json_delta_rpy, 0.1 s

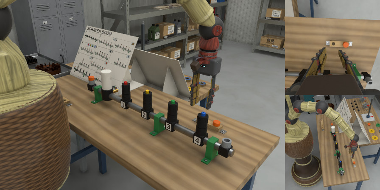R 672 -187 104, -1 1 -100, 29 -96 -1, 46. Base. Camera -4 -799 558, 50 75 -43, 83 -55 0

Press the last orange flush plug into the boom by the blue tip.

{"arm": {"position": {"x": 8.0, "y": -14.8, "z": -6.3}, "rotation": {"roll": 0.0, "pitch": 0.1, "yaw": -1.3}}}
